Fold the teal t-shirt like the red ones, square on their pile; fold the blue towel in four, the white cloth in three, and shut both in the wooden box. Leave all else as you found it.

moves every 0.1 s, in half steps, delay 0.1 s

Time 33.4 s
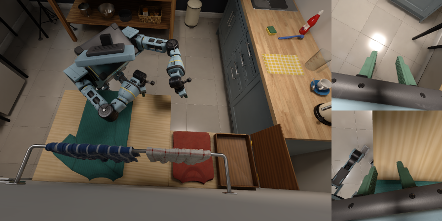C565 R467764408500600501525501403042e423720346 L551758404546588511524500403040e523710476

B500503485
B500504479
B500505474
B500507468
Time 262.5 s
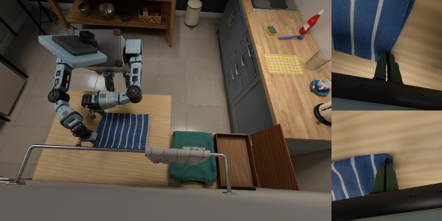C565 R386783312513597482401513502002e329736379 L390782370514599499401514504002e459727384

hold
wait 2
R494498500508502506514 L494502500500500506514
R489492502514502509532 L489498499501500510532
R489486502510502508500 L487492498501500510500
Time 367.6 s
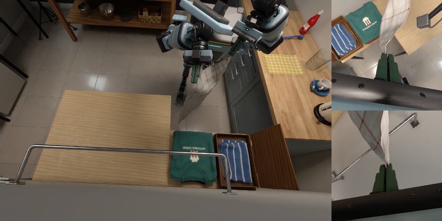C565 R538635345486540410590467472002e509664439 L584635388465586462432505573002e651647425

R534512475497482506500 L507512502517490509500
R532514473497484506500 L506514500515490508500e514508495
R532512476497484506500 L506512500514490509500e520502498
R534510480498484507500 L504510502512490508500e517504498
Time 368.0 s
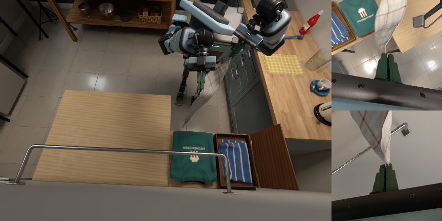C565 R545638340495539408594470482002e512667437 L585638388462587468427493568002e653649424

R531510480498486507500 L504510502512490508500
R526510481498486504500 L503512500512492508500
R525512483498488504500 L503512497511492506500
R523508484498488504500 L501510499510492505500
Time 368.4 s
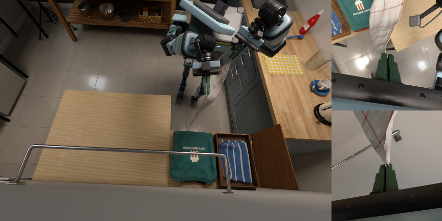C565 R552641335505538407597475494002e516668435 L586641388459587474423482561002e656650422

R520508487498490504500 L501508501510494505500
R513504494
hold
hold
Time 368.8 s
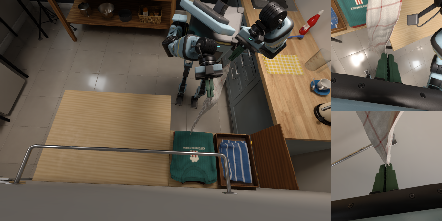C565 R556642333509537407597477500002e518669435 L587642388458588478421476557002e657652421

hold
hold
hold
hold
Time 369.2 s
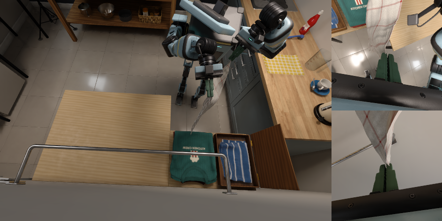C565 R556642333509537407597477500002e518669435 L587642388458588477421477557002e657652421

hold
hold
hold
hold
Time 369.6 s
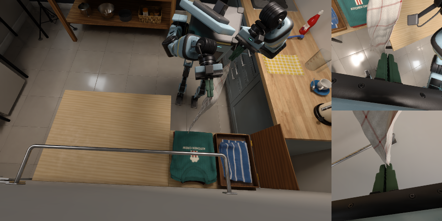C565 R556642333509537407597477500002e518669435 L587642388458588477421477557002e657652421

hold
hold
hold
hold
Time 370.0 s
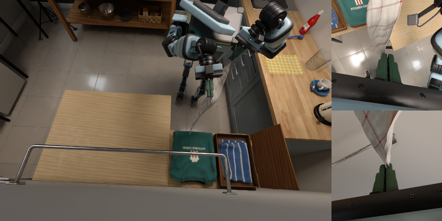C565 R556642333509537407597477500002e518669435 L587642388458588477421477557002e657652421

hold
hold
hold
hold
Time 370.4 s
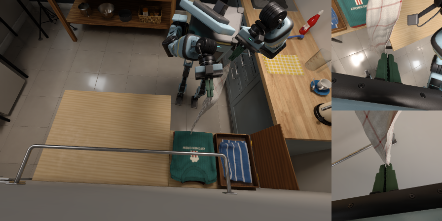C565 R555642333509537407597477500002e518669435 L587642388458588477421477557002e657652421

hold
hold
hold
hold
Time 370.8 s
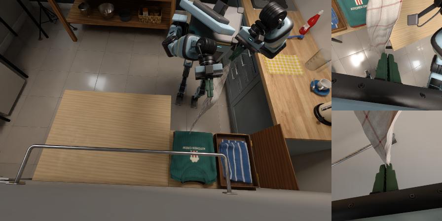C565 R556642333509537407597477500002e518669435 L587642388458588477421477557002e657652421

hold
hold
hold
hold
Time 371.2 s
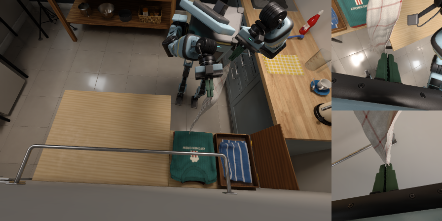C565 R556642333509537407597477500002e518669435 L587642388458588477421477557002e657652421

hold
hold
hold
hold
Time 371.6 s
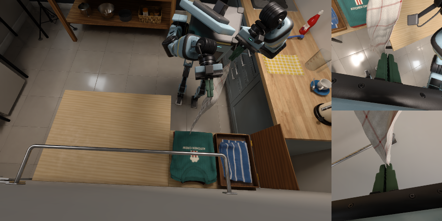C565 R556642333509537407597477500002e518669435 L587642388458588477421477557002e657652421

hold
B503500502
B511500509
B522500518
B534501528
B544502536
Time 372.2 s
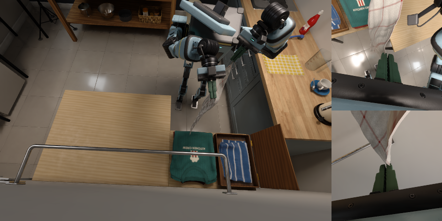C565 R560641329511536408597477503002e519669428 L589641385458588476420477555002e659652419

B553502543
B559503549
B563503553
B566503555
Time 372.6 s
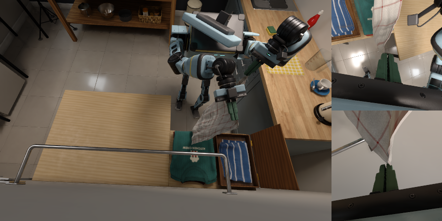C565 R577642307521537409596477513002e529669398 L601642365461588472414477546002e668652406

B567503555
B564504553
B560504550
B553503544
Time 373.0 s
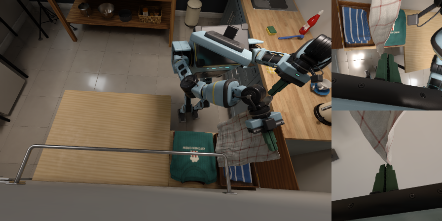C565 R613642274537537415593477530002e546669360 L626642336467588466407477530002e682652390

B545502538
B535501529
B525500521
B513500511
